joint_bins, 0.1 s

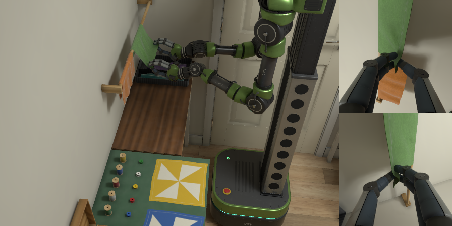R joints -15 -10 108 -32 -37 34, 619 -155 312, 95 -7 29, -29 2 96, 0, tips 0 -4 147, 12 6 147, -12 7 148. L joints -29 -7 106 -36 -41 39, 611 41 315, 96 -6 28, 28 -2 -96, 0, tips 0 5 147, 12 -4 147, -12 -5 149. Torso joints 717. Base. Camera 297 1669 1506, 10 -73 -68, -99 -14 0

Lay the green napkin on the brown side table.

127 123 140 136 113 121 0 128 128 128 128 128 128 128 128 128 124 125 139 134 111 124 0 128 128 128 128 128 128 128 128 128 128 128 128 128
